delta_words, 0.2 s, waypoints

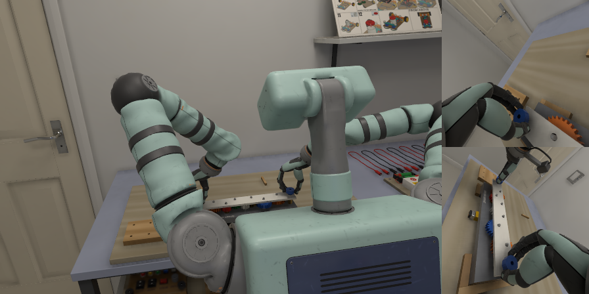R 186 456 801, 0 100 0, -83 0 56, 22, tips 12 22 105, 20 56 105, 6 56 106. L -98 456 766, 0 100 0, 98 0 -19, 21, tips 13 -22 105, 20 -56 106, 6 -56 105. Base. Camera 1382, -2 36 93, 100 6 0

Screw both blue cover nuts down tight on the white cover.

R right 1 down 1 cw 15 close 15t501503499i499500500m500498500 L right 1 down 1 near 1 cw 16 close 18t501486496i499506498m500506498 B500500500
